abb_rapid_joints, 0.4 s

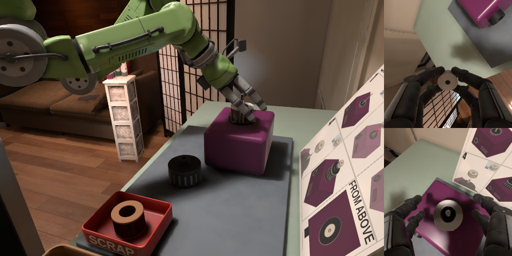R joints -41 38 26 39 149 74 -95, 662 252 161, 58 29 -76, 45 -89 0, 100, tips 18 -58 147, 18 58 147, -18 58 147, -18 -57 147. L joints 24 -5 42 101 125 127 147, 514 443 225, 45 40 -80, -59 -53 -60, 11, tips 18 13 145, 18 -14 145, -18 -14 145, -18 13 145. Torso joints 758. Base. Camera 705 -377 382, -26 87 -42, 96 27 -4
T_ROB_R: MoveAbsJ [-40.8,37.5,25.6,38.9,148.9,74.1,-95.1], vmax, fine, tool0;
T_ROB_R: g_MoveTo 99.7;
T_ROB_R: Set_thumb [18.4,-58.0,146.8];
T_ROB_R: Set_index [18.4,57.6,146.8];
T_ROB_R: Set_middle [-18.4,57.5,146.7];
T_ROB_R: Set_ring [-18.4,-57.4,147.1];
T_ROB_L: MoveAbsJ [24.4,-4.6,42.0,100.6,124.5,127.3,146.7], vmax, fine, tool0;
T_ROB_L: g_MoveTo 11.2;
T_ROB_L: Set_thumb [18.5,13.1,145.0];
T_ROB_L: Set_index [18.4,-14.1,145.1];
T_ROB_L: Set_middle [-18.4,-13.6,144.8];
T_ROB_L: Set_ring [-18.4,12.6,145.2];
Set_torso [757.9];
Set_base [0.0,0.0,0.0];

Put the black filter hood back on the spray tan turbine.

T_ROB_R: MoveAbsJ [-40.7,34.5,30.2,41.7,147.5,79.5,-98.0], vmax, fine, tool0;
T_ROB_R: g_MoveTo 100.0;
T_ROB_R: Set_thumb [18.4,-57.6,146.7];
T_ROB_R: Set_index [18.4,57.7,146.7];
T_ROB_R: Set_middle [-18.4,57.0,147.2];
T_ROB_R: Set_ring [-18.4,-57.2,147.3];
T_ROB_L: MoveAbsJ [24.4,-4.6,42.1,100.6,124.5,127.4,146.6], vmax, fine, tool0;
T_ROB_L: g_MoveTo 0.0;
T_ROB_L: Set_thumb [17.0,1.0,139.8];
T_ROB_L: Set_index [24.4,6.0,136.1];
T_ROB_L: Set_middle [-12.4,5.6,136.0];
T_ROB_L: Set_ring [-12.4,-8.3,135.2];
Set_base [-0.1,0.0,0.0];
